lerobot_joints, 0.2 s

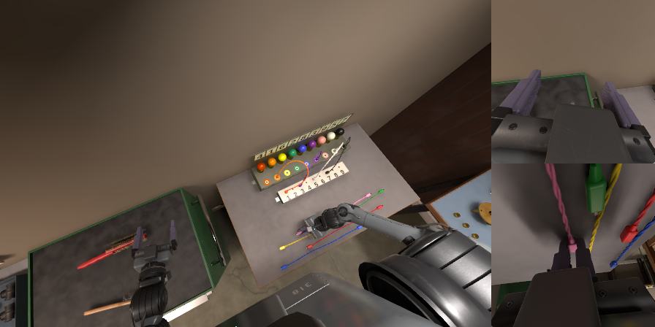R joints -27 46 -29 80 -40 -2 151, 89 -289 21, -4 53 -85, -100 -8 -1, 13. L joints -50 6 6 137 -10 -20 -3, 351 247 365, 91 -12 -40, -21 -96 -18, 94. Torso joints 696. Base. Head -25 68. Camera 211 -24 1004, 33 -15 -93, -42 -91 0
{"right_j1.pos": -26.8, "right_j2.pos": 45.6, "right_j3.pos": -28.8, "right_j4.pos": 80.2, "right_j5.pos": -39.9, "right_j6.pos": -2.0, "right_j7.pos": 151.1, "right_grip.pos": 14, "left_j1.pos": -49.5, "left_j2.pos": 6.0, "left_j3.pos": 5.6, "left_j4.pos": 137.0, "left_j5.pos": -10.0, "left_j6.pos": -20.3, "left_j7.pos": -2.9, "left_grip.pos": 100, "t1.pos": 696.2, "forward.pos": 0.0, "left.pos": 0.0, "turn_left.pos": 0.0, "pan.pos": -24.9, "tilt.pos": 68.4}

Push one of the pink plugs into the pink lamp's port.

{"right_j1.pos": -28.0, "right_j2.pos": 47.9, "right_j3.pos": -28.6, "right_j4.pos": 85.9, "right_j5.pos": -40.2, "right_j6.pos": -7.7, "right_j7.pos": 152.7, "right_grip.pos": 0, "left_j1.pos": -49.5, "left_j2.pos": 6.0, "left_j3.pos": 5.6, "left_j4.pos": 137.0, "left_j5.pos": -10.0, "left_j6.pos": -20.3, "left_j7.pos": -2.9, "left_grip.pos": 100, "t1.pos": 696.3, "forward.pos": 0.0, "left.pos": 0.1, "turn_left.pos": 0.0, "pan.pos": -24.8, "tilt.pos": 68.4}
